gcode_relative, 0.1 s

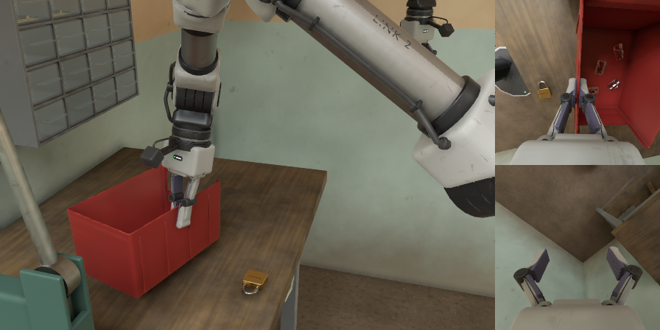R 680 -247 278, 0 0 -100, 0 100 0, 96. L 478 476 146, -6 21 -98, 88 47 5, 3. Camera -211 714 556, 81 -43 -40, -47 -88 0

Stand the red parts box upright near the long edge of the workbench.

T2 G91 G1 X5.8 Y-6.4 Z-0.5 A0.1 B0.1 C-4.0 S0.2
